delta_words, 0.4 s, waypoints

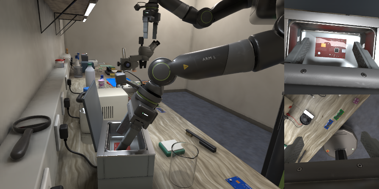R 42 -23 978, 0 100 0, 42 0 91, 110. L -45 255 425, -48 87 -7, -14 0 99, 83. Camera 1124, 1 29 96, 100 -4 0

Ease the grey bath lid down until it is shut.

R right 1 tipaway 0 L left 12 up 84 near 2 tipleft 3
